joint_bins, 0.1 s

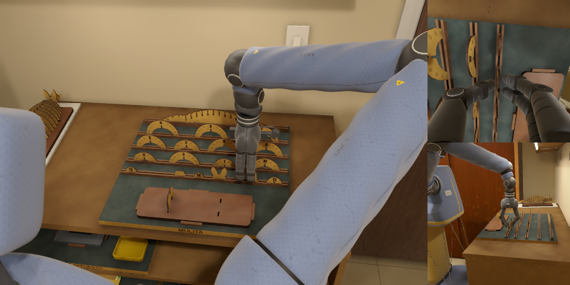R joints 124 39 -127 113 -68 21 -21, 702 -248 65, -5 0 -100, -100 1 5, 13, tips 0 -18 176, 15 17 178, -15 17 178. Torso joints 586. Base. Camera -147 -307 905, 75 14 -65, 14 -99 -4

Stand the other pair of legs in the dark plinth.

128 128 128 128 128 128 128 9 128 130 128 128 126 128 128 126 128 128 128 128 128
